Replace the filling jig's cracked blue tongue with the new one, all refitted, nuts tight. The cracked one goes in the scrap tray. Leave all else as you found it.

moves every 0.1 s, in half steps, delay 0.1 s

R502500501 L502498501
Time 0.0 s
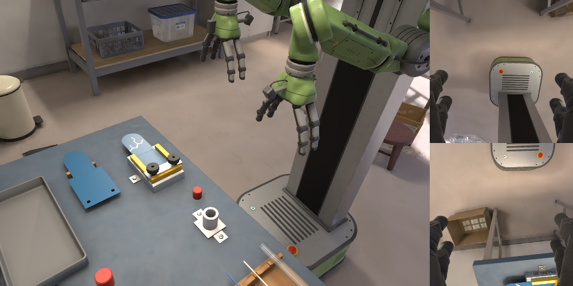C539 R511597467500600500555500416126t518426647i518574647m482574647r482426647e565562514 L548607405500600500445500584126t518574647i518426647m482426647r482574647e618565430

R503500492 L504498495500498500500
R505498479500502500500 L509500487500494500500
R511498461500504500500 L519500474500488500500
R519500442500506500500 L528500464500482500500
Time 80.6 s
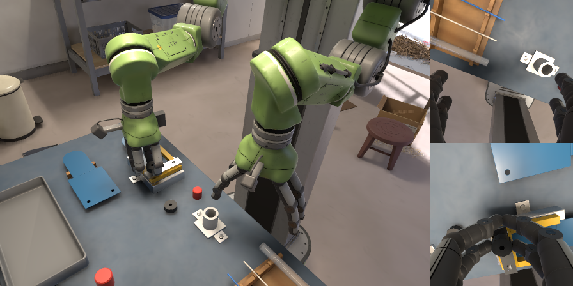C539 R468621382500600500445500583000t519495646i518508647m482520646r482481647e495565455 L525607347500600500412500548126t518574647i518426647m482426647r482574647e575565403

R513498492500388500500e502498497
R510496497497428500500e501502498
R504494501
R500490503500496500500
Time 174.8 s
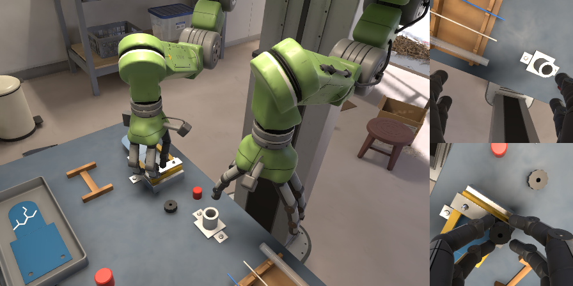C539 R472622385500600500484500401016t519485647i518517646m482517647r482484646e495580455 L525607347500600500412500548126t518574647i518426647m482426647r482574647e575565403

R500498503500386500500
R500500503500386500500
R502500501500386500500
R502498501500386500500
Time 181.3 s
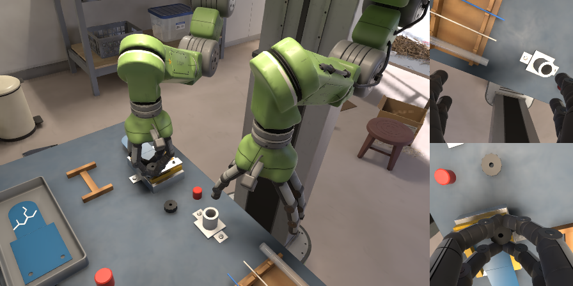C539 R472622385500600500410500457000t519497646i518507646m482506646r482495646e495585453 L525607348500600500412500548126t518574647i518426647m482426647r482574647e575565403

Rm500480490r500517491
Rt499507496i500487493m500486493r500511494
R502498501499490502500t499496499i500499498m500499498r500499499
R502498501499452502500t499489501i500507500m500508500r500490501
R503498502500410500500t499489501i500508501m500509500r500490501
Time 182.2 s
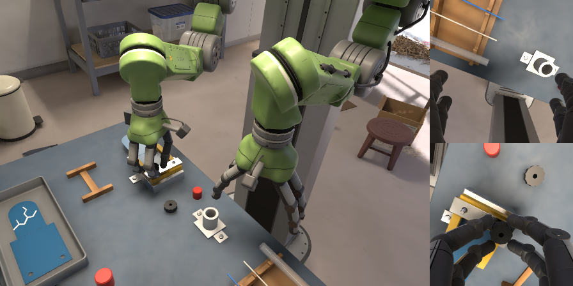C539 R472622385500600500476500403016t518483647i518515647m482515647r482484647e495582455 L525607348500600500412500548126t518574647i518426647m482426647r482574647e575565403

R499500502500384500500
R502500501500384500500
R502498501500384500500
R502498501500384500500
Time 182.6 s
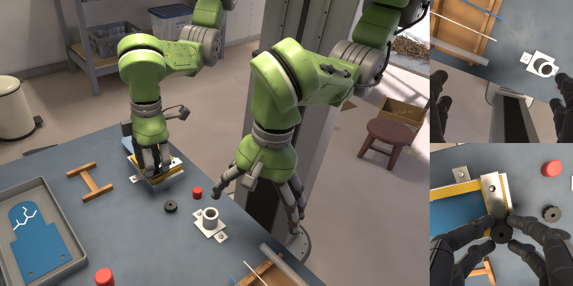C539 R472622385501600500557499418015t518484647i518515647m482516647r482484647e495579456 L525607347500600500412500548126t518574647i518426647m482426647r482574647e575565403

R500498503499384502500
R500500503499382502500
R502500501500382500500
R502498501500384500500
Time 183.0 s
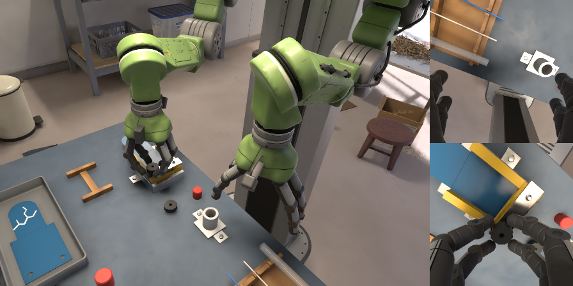C539 R472622385500600500599500489015t518484647i518515647m482516647r482484647e496575457 L525607348500600500412500548126t518574647i518426647m482426647r482574647e575565403

R500500503500384500500
R499500502499384502500
R502500501499384502500e502494501
R502498501500382500500
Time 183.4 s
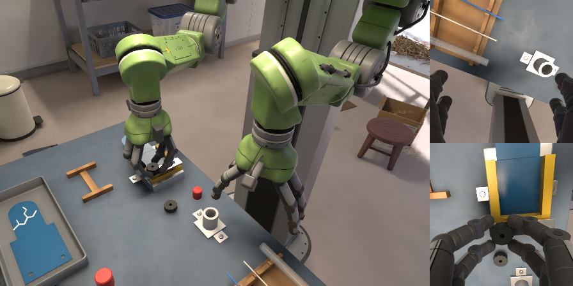C539 R472622385500600500574500567015t518484647i518515647m482516647r482484647e496571457 L525607347500600500412500548126t518574647i518426647m482426647r482574647e575565403

R502498501500382500500e500500500
R500498503500384500500e500504500
R500498503499384502500
R500498500499390502500
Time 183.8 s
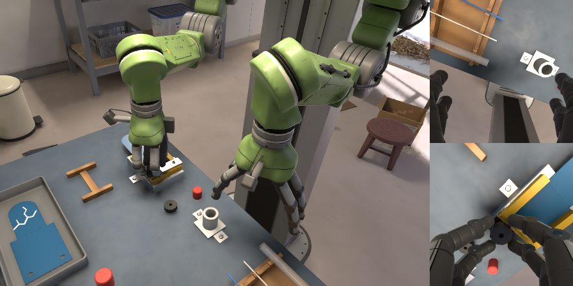C539 R472622385500600500498500600015t518484647i518515647m482516647r482484647e496571457 L525607347500600500412500548126t518574647i518426647m482426647r482574647e575566402

R502500501500430500500
R502500501500474500500
R500500503500496500500
hold
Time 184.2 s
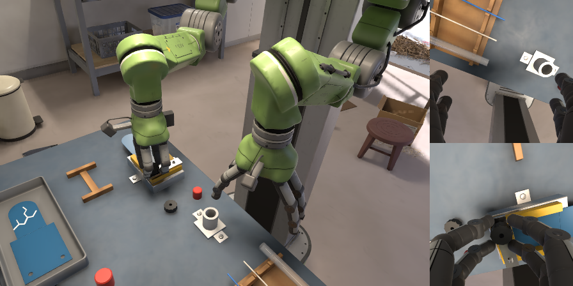C539 R472622385500600500457500590015t518484647i518515647m482516647r482484647e496569457 L525607347500600500412500548126t518574647i518426647m482426647r482574647e575566402

hold
Rt500504500i500497500m500497500r500503500
R502498501500502500500t500506500i500495500m500495500r500505500
Rt500506500i500494500m500495500r500505500
R500498500500502500500t500506500i500494500m500495500r500505500
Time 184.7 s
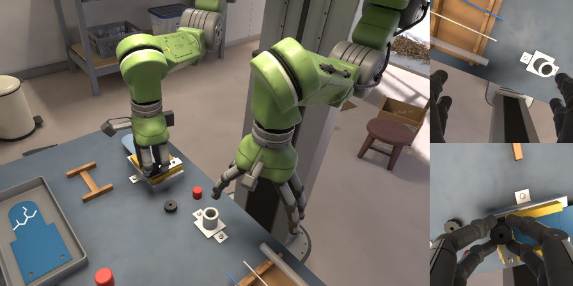C539 R472622385500600500458500591007t518489647i518512647m482513647r482487647e496569457 L525607348500600500412500548126t518574647i518426647m482426647r482574647e575566402

R499500502500502500500t500506500i500494500m500495500r500505500
R500500503500510500500t500501500i500499500m500499500r500505500
R500500503500550500500t500504497i500494497m500494497r500505497
R502500501500594500500t500509495i500487494m500487494r500512494
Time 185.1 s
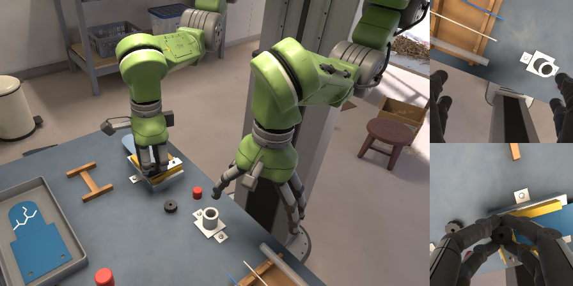C539 R472622385500600500465500594000t518492648i518508647m482511647r482491647e496569457 L525607347500600500412500548126t518574647i518426647m482426647r482574647e575566402

R502500501500614500500t500514493i500481490m500480490r500518490
R499498502499620502500t500514493m500482491r500517491
R500496500499620502500
R500496500500620500500i500485492
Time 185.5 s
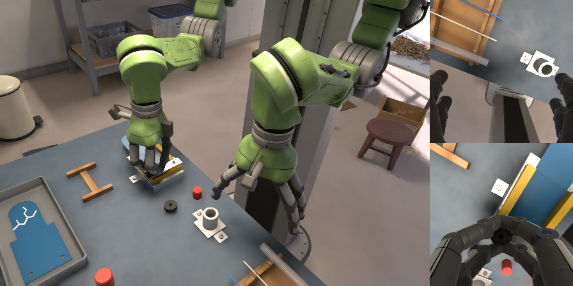C539 R472622385500600500545500589000t519496645i518502645m482505645r482497644e496573457 L525607347500600500412500548126t518574647i518426647m482426647r482574647e575566402

R499496502498620499500r500513493
R499496502498620499500
R499496502500620500500
R500496503500612500500
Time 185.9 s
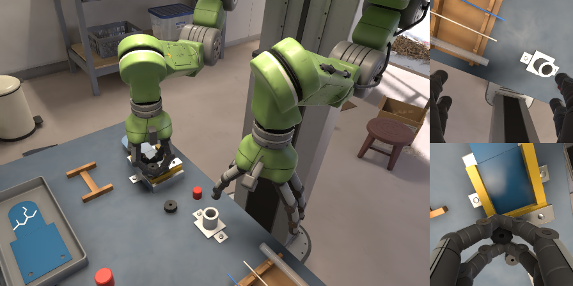C539 R472622385500600499597500524000t519494646i518502644m482507646r482499643e495578456 L525607347500600500412500548126t518574647i518426647m482426647r482574647e575566402

R502498501500572500500i500486492
hold
R502498501500506500500m500480490
hold
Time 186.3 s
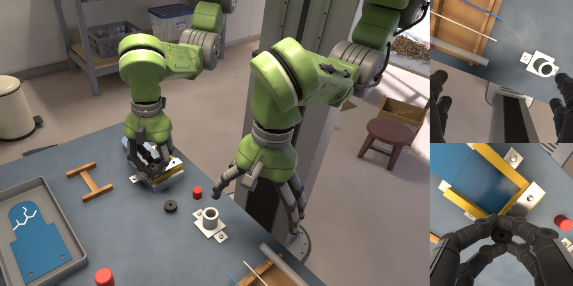C539 R472622385500600499598500482000t519492647i518502644m482509647r482500643e495581455 L525607348500600500412500548126t518574647i518426647m482426647r482574647e575566402

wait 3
Rt499514493i500490494m500482491r500508496
Rt499503497i500502499m500494496r500496500
R500500503t499490499i500517502m500508499r500482503
Rt500486500i500522504m500513500r500478504
Ri500525505r500474505
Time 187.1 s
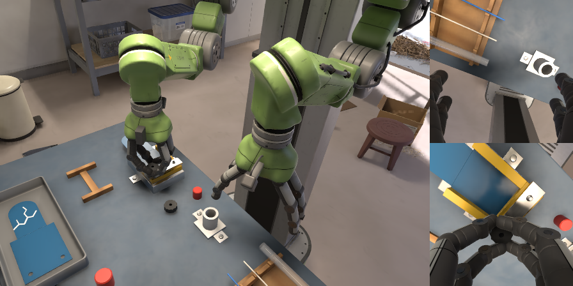C539 R472622385500600500598500482000t518488646i518502642m482511646r482499642e495581455 L525607347500600500412500548126t518574647i518426647m482426647r482574647e575566402

Ri500527506r500473506
Ri500514502r500491501
Ri500501500r500501500
Ri500496500e499506494
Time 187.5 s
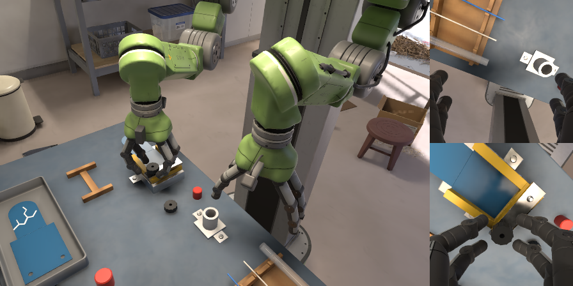C539 R472622385500600500598500481035t519477647i518528647m482522647r482472647e495581455 L525607348500600500412500548126t518574647i518426647m482426647r482574647e575566402

hold
R502496501i500497500r500502500
R500490503
R505482496500492500500
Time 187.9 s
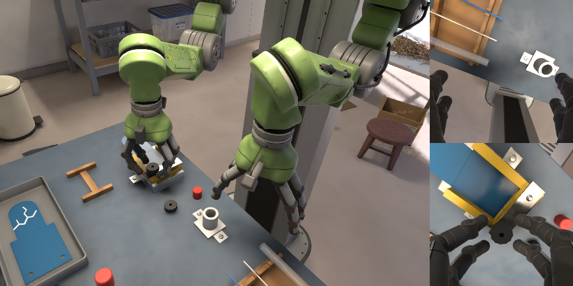C539 R472622385500600499598500481031t519477647i518524647m482523647r482476647e495581455 L525607347500600500412500548126t518574647i518426647m482426647r482574647e575566402

R512470487500478500500e498470486
R525470466500452500500
R537482445500422500500
R547504435500404500500
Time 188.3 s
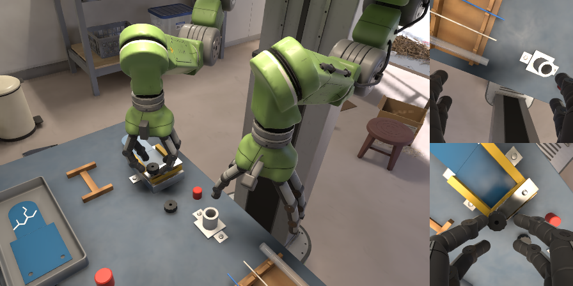C539 R474616381500600500600500498030t519477647i518523647m482523647r482477647e495576452 L525607348500600500412500548126t518574647i518426647m482426647r482574647e575565403

R547520435500404500500
R536536450499426502500
R520548475497460500500
R507540493
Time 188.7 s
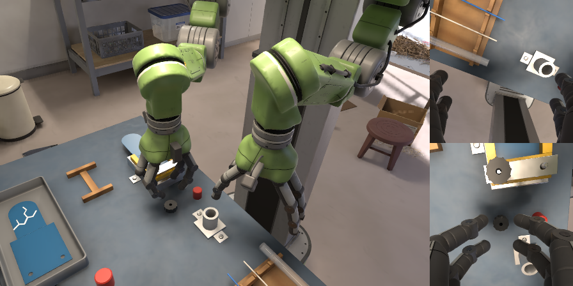C539 R483620368500600501581500558030t519477647i518523647m482523647r482477647e495575442 L525607347500600500412500548126t518574647i518426647m482426647r482574647e575565403

R502520501
R500504503498500499500
hold
hold
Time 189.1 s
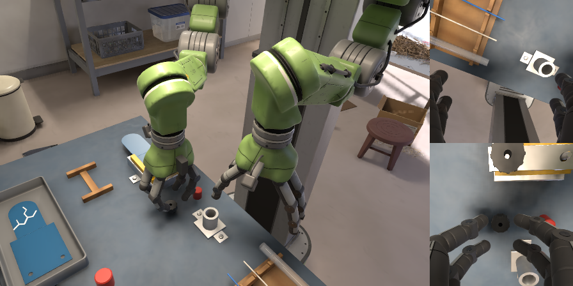C539 R484626367500600500577500563030t519477647i518523647m482523647r482477647e495577442 L525607348500600500412500548126t518574647i518426647m482426647r482574647e575565403

R499514502t500506500i500494500m500495500r500505500
R496528502
R498534503t500506500i500494500m500495500r500505500
R500530503t500506500i500494500m500495500r500505500
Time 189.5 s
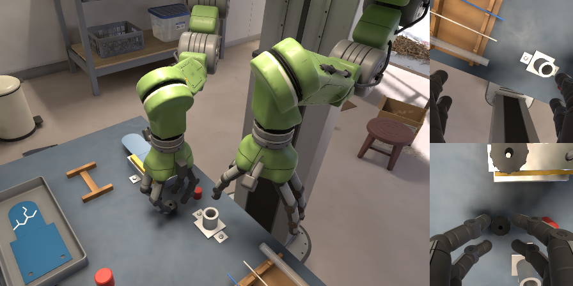C539 R484629367500600500577500563022t519481647i518519647m482520647r482480647e495578442 L525607347500600500412500548126t518574647i518426647m482426647r482574647e575565403

R500518503t500506500i500494500m500495500r500505500
Rt500506500i500494500m500495500r500505500
Rt500506500i500494500m500495500r500506500
Rt500506500i500494500m500495500r500506500
